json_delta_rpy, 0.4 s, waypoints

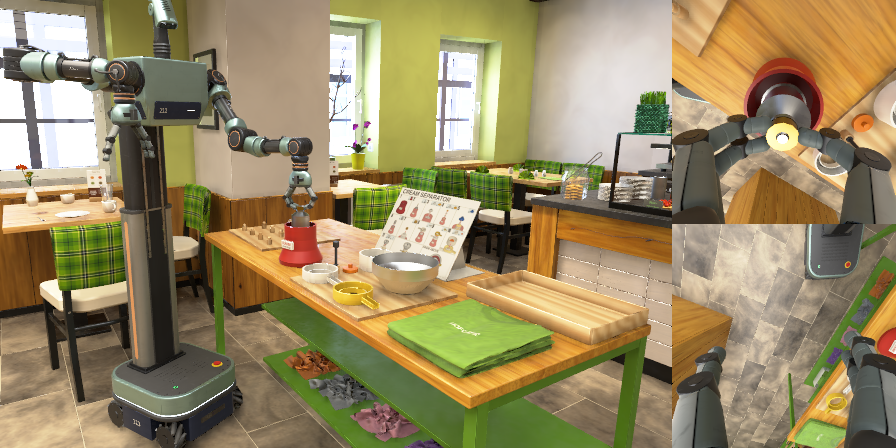R 393 -431 439, 0 0 -100, 0 100 0, 126, tips 0 -75 146, 12 74 147, -12 74 147. L 607 137 207, -1 0 -100, 98 19 -1, 24, tips 0 21 130, 12 -20 131, -12 -20 131. Base. Camera 1737 -1405 562, -52 83 -21, 85 53 0

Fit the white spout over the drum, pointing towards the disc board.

{"right": {"position": {"x": 0.0, "y": -0.1, "z": 0.0}, "rotation": {"roll": -0.1, "pitch": 0.0, "yaw": 0.0}}, "left": {"rotation": {"roll": 0.2, "pitch": -0.4, "yaw": 23.0}, "grip": 0.24, "thumb": {"thumb_x": 0.0, "thumb_y": 2.6, "thumb_z": 0.0}, "index": {"index_x": 0.0, "index_y": -3.5, "index_z": 0.1}, "middle": {"middle_x": 0.0, "middle_y": -3.0, "middle_z": 0.1}}}
